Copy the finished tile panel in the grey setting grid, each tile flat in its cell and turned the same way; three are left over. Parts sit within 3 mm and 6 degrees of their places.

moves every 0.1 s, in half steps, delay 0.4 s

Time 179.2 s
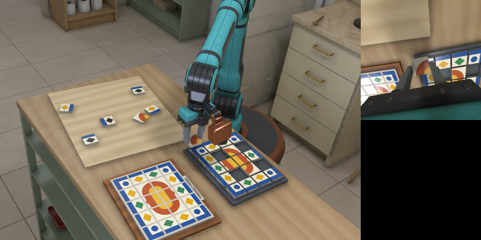C536 R535722524499600500583501556044

R524514494
hold
hold
hold
R502502501
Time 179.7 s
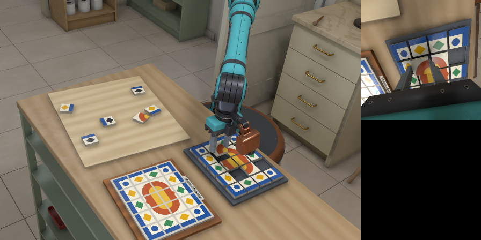C536 R552726520500600500584500554044

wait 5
R503510499
R502520501
R502526501
R502524501
R503518499
R503512499
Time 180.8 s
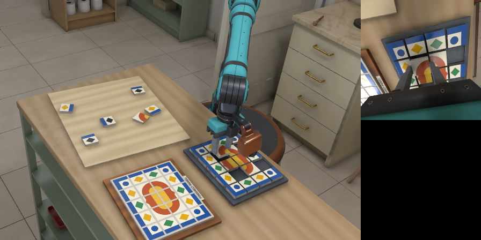C536 R552727520500600500584500554044

hold
hold
hold
R502502501500500500510
R502502501500500500509
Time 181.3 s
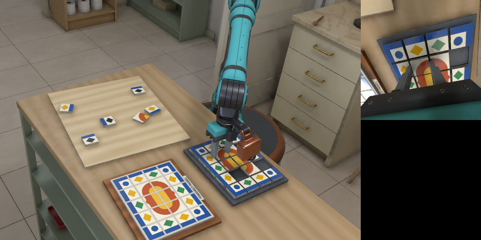C536 R552731520500600500584500554044

hold
hold
hold
hold
R503500499
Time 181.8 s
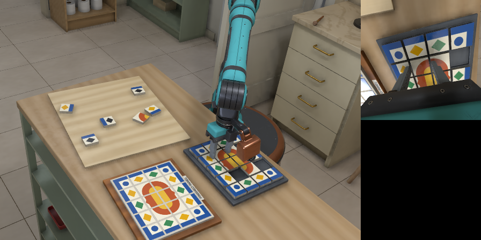C536 R552731520500600500584500554053

R503490499
R502478501
R499470504
R491466512
R476470525500498500500
R458474542500496500500
R436480566500494500500
R418484586499492502500
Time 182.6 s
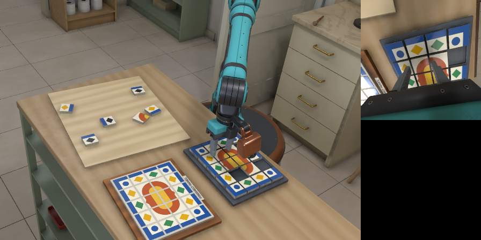C536 R552727521500600500584500554053

R400490605499490502500
R389496618499488502500
R382500624500488500500
R379502627502488501500
R379504627502488501500
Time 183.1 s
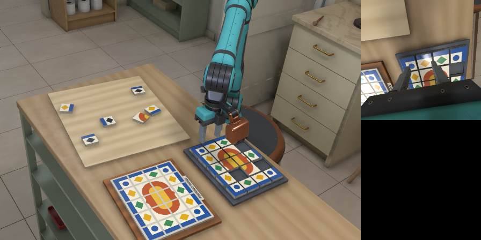C536 R539723533500600500582500558053

R379506627501490503500
R385508621501490503500
R393514611501490503500
R411518593
R429524574502494501500
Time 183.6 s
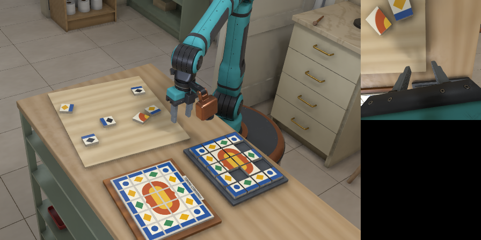C536 R514723558501600499576500564053

R451522550502496501500
R471520532
R485516516501498503500
R495514507
hold
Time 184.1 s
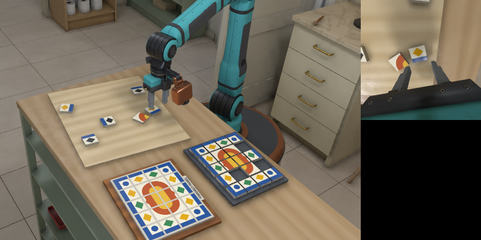C536 R496726577501600499573500568053

hold
hold
hold
R503512499
R501522496
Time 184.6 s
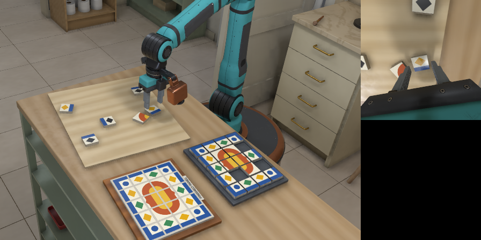C536 R494728579500600500572500569053

R501530496
R501528498
R503522499
R502514501
R503508499
R503504499500500500482
hold
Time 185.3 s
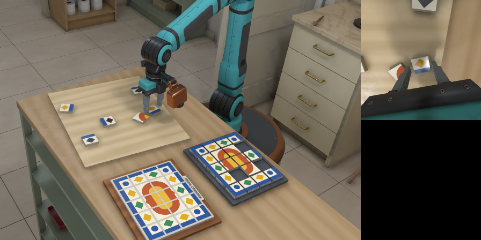C536 R494732578500600500572500569053

hold
hold
hold
hold
R503488499
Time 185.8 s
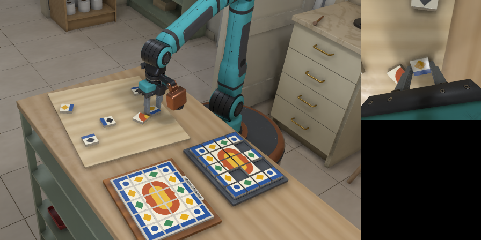C536 R494734578500600500572500569044

R504474500
R508460497500498500500
R515454493500494500500
R532456482500486500500
R552460471500476500500
R579468455500462500500
R603478443500450500500
R623488431500440500500
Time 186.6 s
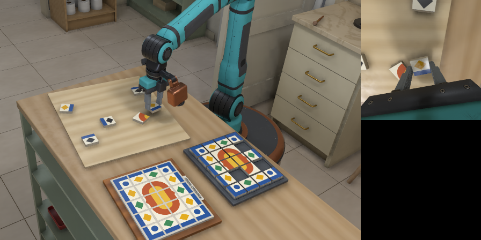C536 R495728578500600500571500570044

R636496423501434498500
R645500418501430498500
R648502415501428498500
R649502413501426498500
R649502413499426497500
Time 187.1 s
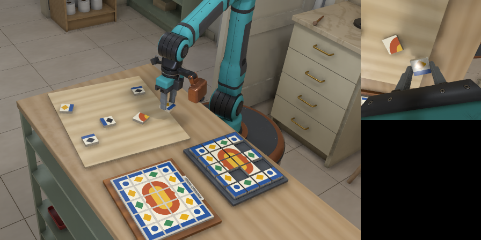C536 R512722568499600500547501588044

R650504416499426497500
R647506417499428497500
R641512421501430498500
R631516426501436498500
R610522437501446498500
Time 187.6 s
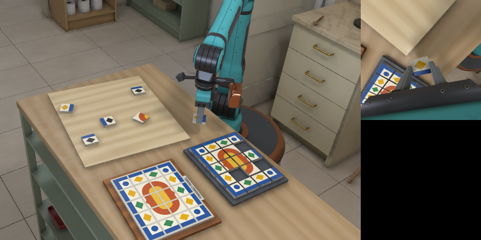C536 R541722551499600500499500600044

R588522450501458498500
R560522465498470499500
R538520478498482499500
R521514489
R510508495500496500500
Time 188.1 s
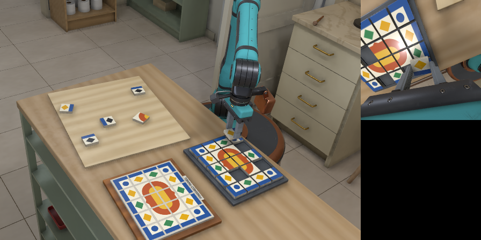C536 R567724537500600500455500590044

hold
hold
hold
hold
hold
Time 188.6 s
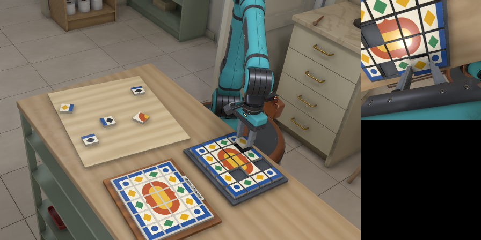C536 R573727533500600500446500584044

hold
R500512500
R500520500
R500526500
R503524499
R503518499
R503512499
R503508499
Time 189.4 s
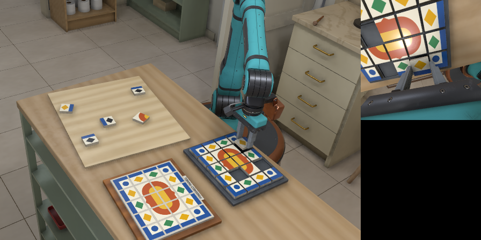C536 R573729533500600500446500584044

hold
hold
hold
R502502501500500500510
R502502501500500500509
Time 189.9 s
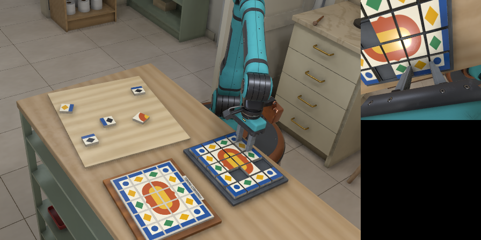C536 R573731533500600500446500584044

hold
hold
R503500499
R503490499
R502478501
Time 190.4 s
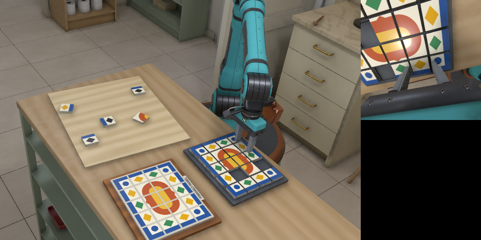C536 R573731533500600500446500584053

R496470500
R486466503500502500500
R465470508500504500500
R440474516500506500500
R407480525500508500500
R379484531500512500500
R354492536500514500500
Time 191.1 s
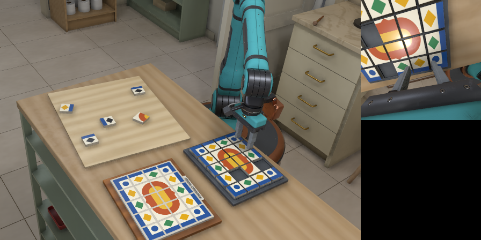C536 R572726533500600500446500584053

R337496541502516501500
R327500545501516503500
R320502545501518503500
R320502547501518503500
R320502545501518503500
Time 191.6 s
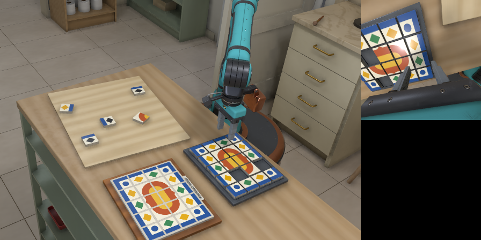C536 R550723539501600500452501588053

R320502545501518503500
R320502547501518503500
R320502547499518502500
R320502547499516502500
R320502545501516503500
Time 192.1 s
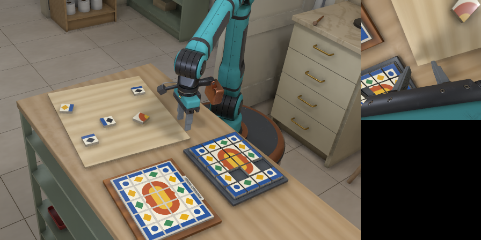C536 R514722547501600500463500593053

R320502545501516503500
R318502544501518503500
R320502547501518503500
R320502547501518503500
R322504546501518503500
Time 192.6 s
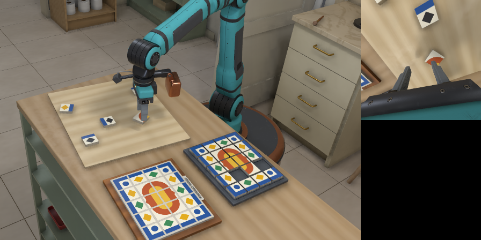C536 R478723556501600500474501596053

R330510542501516503500
R341516540501516503500
R368522533501512503500
R396524527499510502500
R429524518
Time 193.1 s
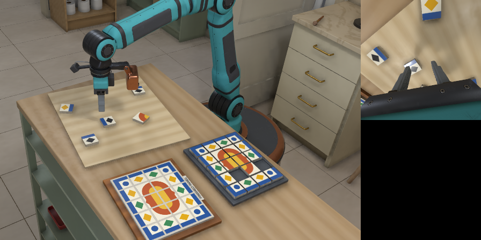C536 R442723565501600500485500599053

R457520511499504502500
R479516505
R493512502
hold
hold
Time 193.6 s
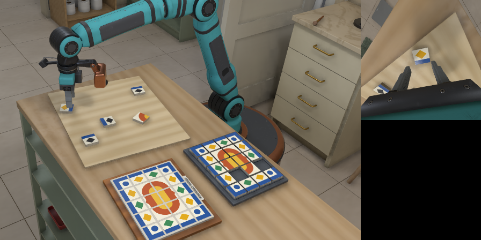C536 R418727571501600499493501600053

R503502499
hold
hold
hold
hold
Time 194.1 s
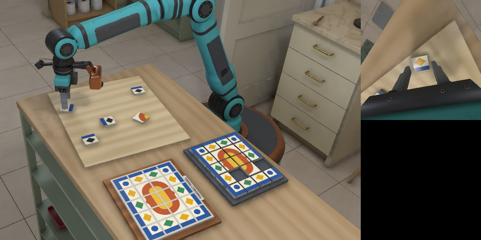C536 R416729572500600500493500600053

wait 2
R504510500
R504520500
R504526500
R503526499
R503518499
R503512499
R504506500
R504504500500502500482
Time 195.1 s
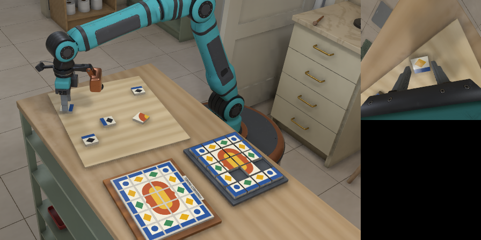C536 R417732571500600500493500600053

hold
hold
hold
hold
hold
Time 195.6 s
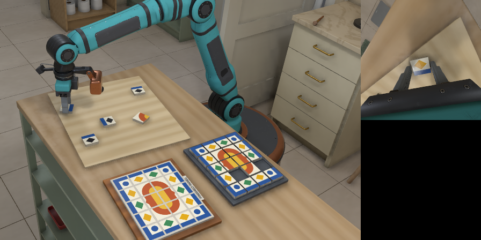C536 R417733571500600500494500600044

R503488499
R503474499
R508458497
R517452496502498501500
R537452488502496501500
R559458480500494500500
R591468468500492500500
R616478459500490500500
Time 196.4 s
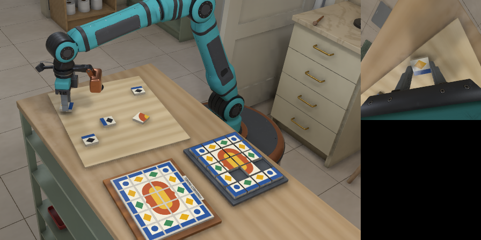C536 R417730571500600500494500600044

R641486451500488500500
R655494446500488500500
R665498443500486500500
R668500442501486498500
R668502440499486497500
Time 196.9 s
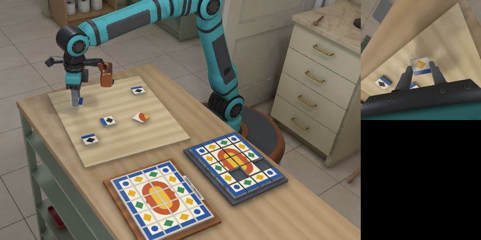C536 R432722566500600500489500599044

R668502440499486497500
R668500440499486497500
R670500441500484500500
R670500441501484498500
R670502441501486498500
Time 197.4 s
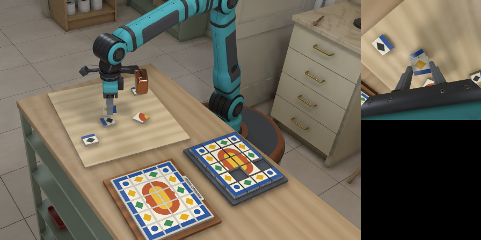C536 R464722555499600500480500598044

R668502440499486497500
R668502440499486497500
R668502440498486499500
R668502440499486497500
R668500440499486497500
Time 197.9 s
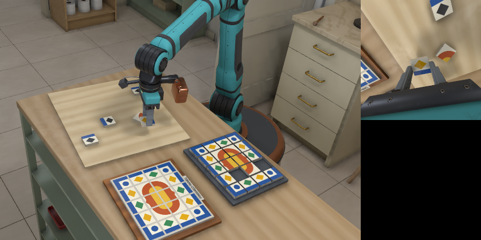C536 R497721544499600501470499596044

R668502440499484497500
R669502438501484498500
R669502438500484500500
R669502438500486500500
R668506440499486497500
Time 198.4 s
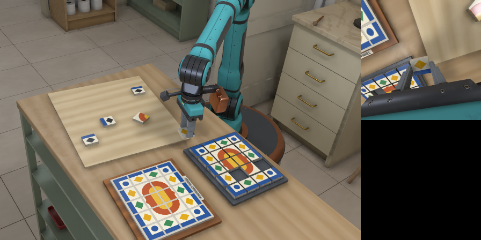C536 R530721532500600500461500592044

R661510443499486497500
R648516447499488497500
R624520455499490497500
R600524463501492498500
R568522474501494498500
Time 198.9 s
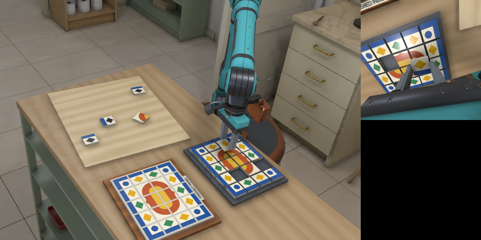C536 R564722520499600500452499588044

R542520484
R523514491
hold
hold
hold
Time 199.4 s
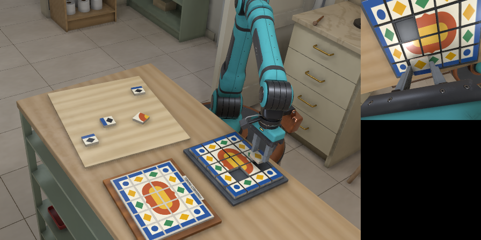C536 R585725513500600500446500584044

R503502499
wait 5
R502502501
hold
hold
R503512499
R501520498
R501526498
R500524500
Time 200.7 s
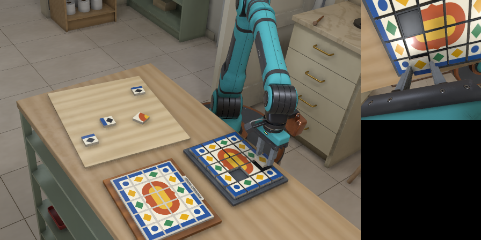C536 R587727512500600500446500584044

R502518501
R502514501
hold
hold
hold
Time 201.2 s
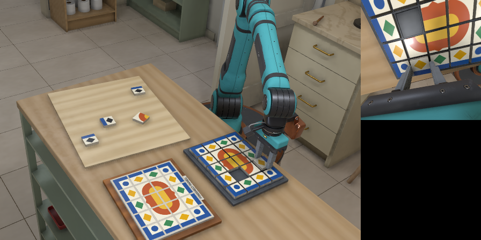C536 R587730512500600500446500584044

R503502499499500502510
R503502499499500502509
hold
hold
hold
